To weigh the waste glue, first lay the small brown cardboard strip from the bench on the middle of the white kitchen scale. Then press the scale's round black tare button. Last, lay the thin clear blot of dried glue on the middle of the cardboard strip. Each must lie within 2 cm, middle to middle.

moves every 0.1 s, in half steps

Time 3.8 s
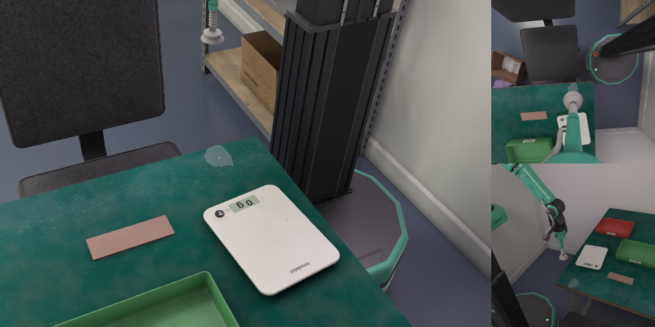C541 R495622484500600500588500547040e544498512

R503498500
R498502485499500502500
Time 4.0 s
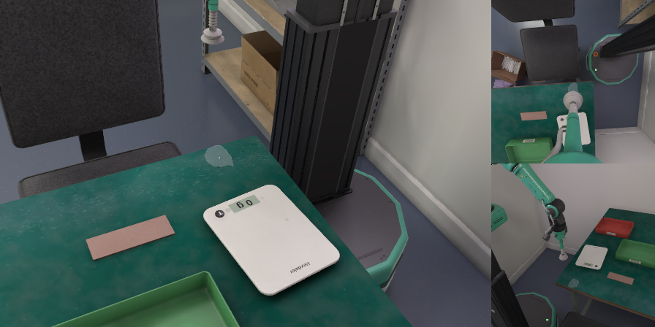C541 R495622484500600500588500547040e544498512

R489504458496500505500
R483508429493500508500
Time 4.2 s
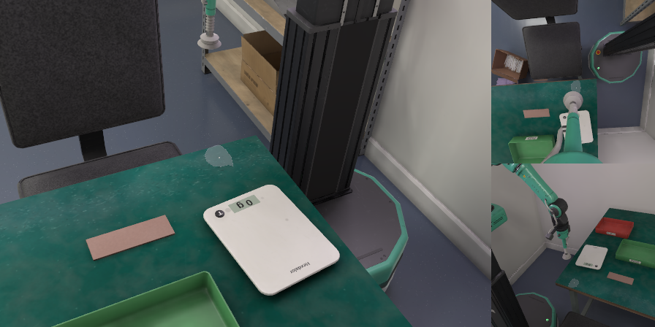C541 R493623478497600498588503547040e543499510

R477512408489500509500
R473514397488500511500
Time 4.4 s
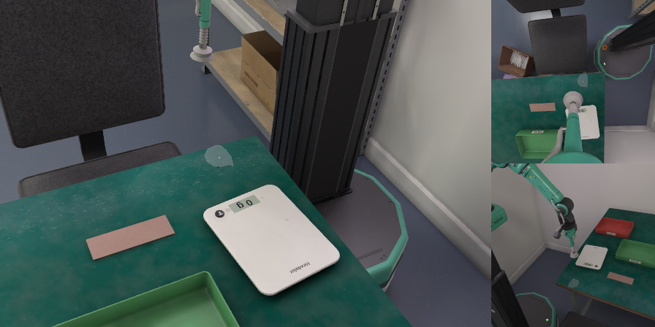C541 R491624470495600496588506546040e543502506

R470514394488500511500
R472514393488500511500
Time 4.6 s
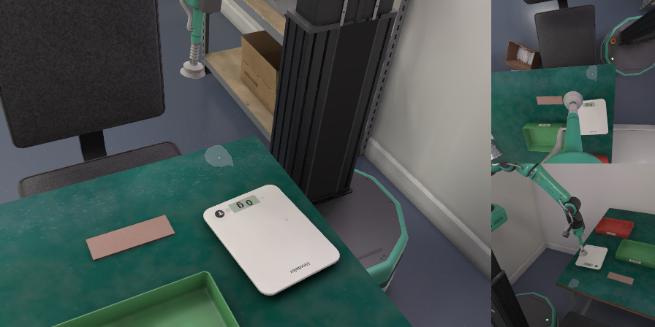C541 R486626456490599491588513546040e542507501

R470512394487500512500
R472512396487500512500
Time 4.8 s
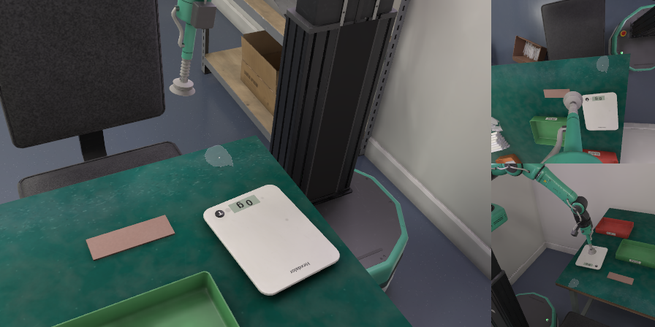C541 R483627444486598486587519545040e541513497

R472512396487500512500
R475512404489500509500
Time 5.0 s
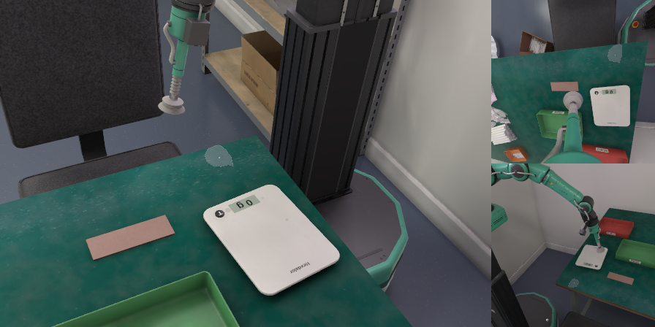C541 R480629435483597483587523545040e541519492

R479510418493500505500
R484506436
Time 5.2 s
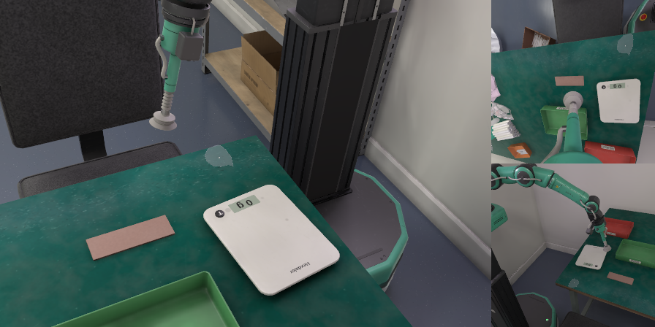C541 R477630424482596481586525544040e540527488

R489504455
R494502473
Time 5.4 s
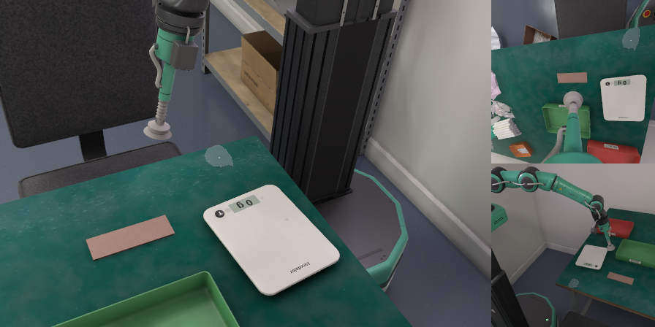C541 R476631420481596481586525544040e540533486

hold
hold
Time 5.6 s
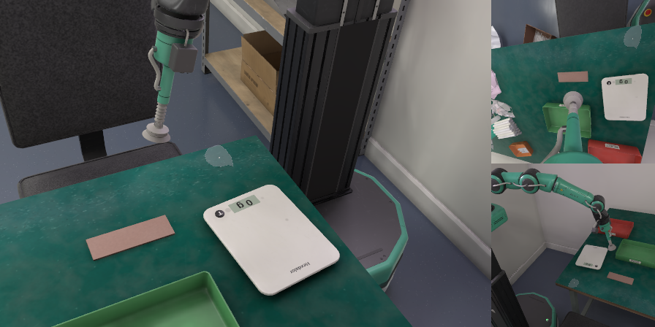C541 R476631419481596481586526544040e540536485

R500498503499500502500
hold
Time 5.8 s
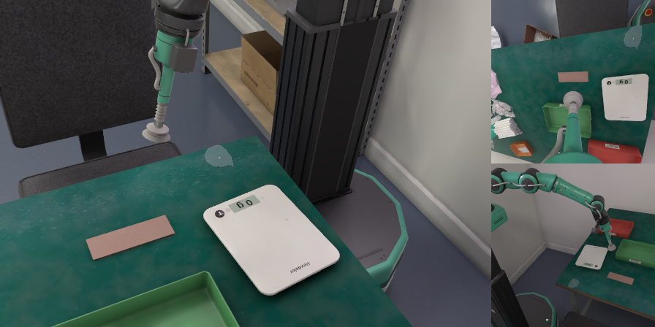C541 R475631419481596480586526544040e540535485

hold
R502502501
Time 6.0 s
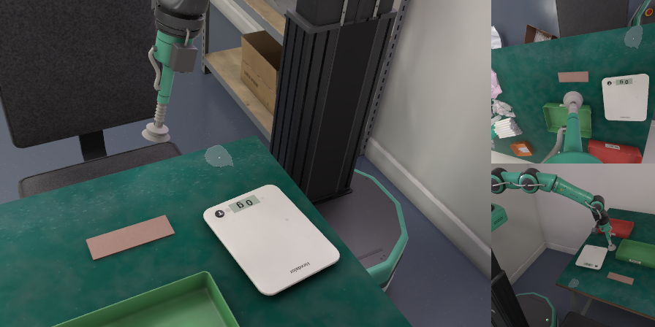C541 R475631419481596480586526544040e540535486

R502510501e500512500
R502522501e500524500
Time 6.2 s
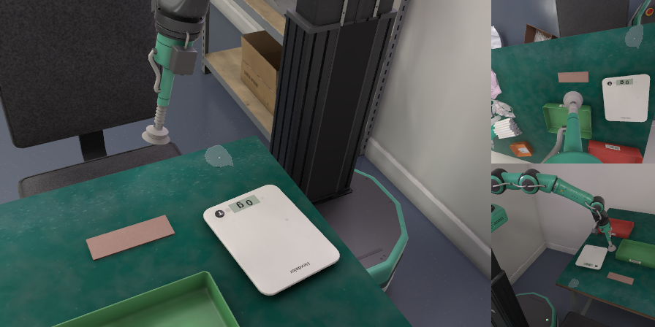C541 R475633419481596480586526544040e540536485

R503534503e500534500
R502542501e500542500
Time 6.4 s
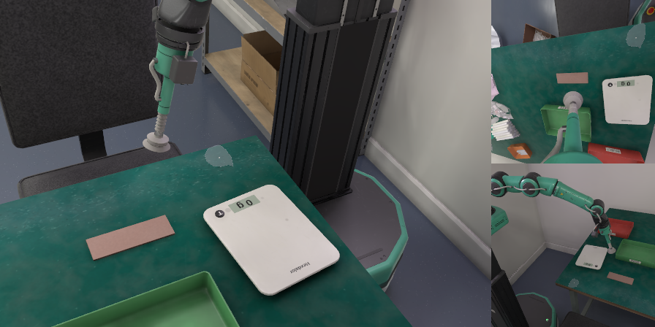C541 R475637419481596480586526544040e540540485

R502542501e500544500
R502540501e500542500
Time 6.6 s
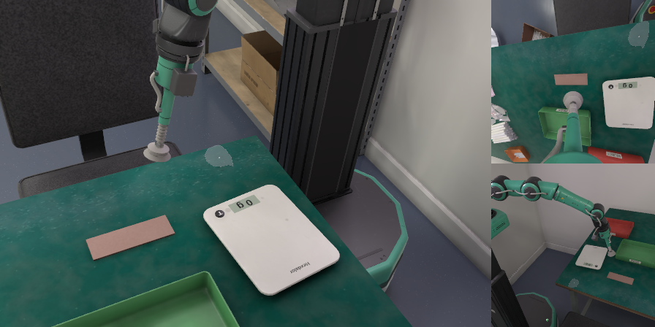C541 R475641419481596480586526544040e540545485

R503538500e500540500
R503532500e500536500
